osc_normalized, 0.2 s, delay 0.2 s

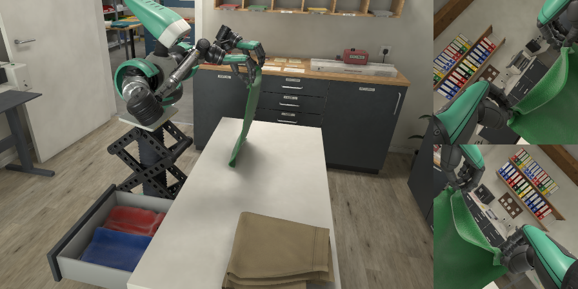R 507 -104 1162, 53 5 -85, 76 42 50, 2, tips 10 34 124, 22 50 125, 1 52 128, -13 48 121, -28 49 109. L 497 106 1172, 52 5 -85, -83 28 -49, 0, tips 15 -37 124, 23 -53 124, 7 -50 127, -13 -47 122, -28 -49 109. Base. Camera 785 -1302 1520, -29 84 -47, 94 33 2

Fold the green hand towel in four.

[0.135, 0.013, -0.065, 0.000, 0.000, 0.000, 1.00, 0.000, 0.000, 0.000, 0.000, 0.000, 0.000, 0.000, 0.000, 0.000, 0.000, 0.000, 0.000, 0.000, 0.000, 0.000, 0.125, 0.007, -0.060, 0.000, 0.000, 0.000, 1.00, 0.000, 0.000, 0.000, 0.000, 0.000, 0.000, 0.000, 0.000, 0.000, 0.000, 0.000, 0.000, 0.000, 0.000, 0.000, 0.000, 0.000, 0.000]
